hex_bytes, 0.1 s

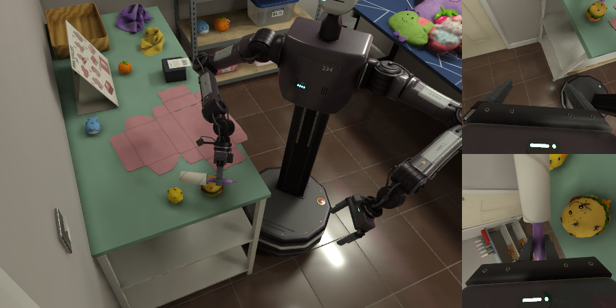R 1 1121 850, -6 71 -70, 8 71 70, 21. L 401 1070 640, -58 82 -1, -2 0 100, 110. Base. Camera 2015, 3 75 66, 100 -4 0

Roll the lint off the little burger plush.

7DD7D58247F57EA7EDFF38017FC7FF8008008000007F38037E0
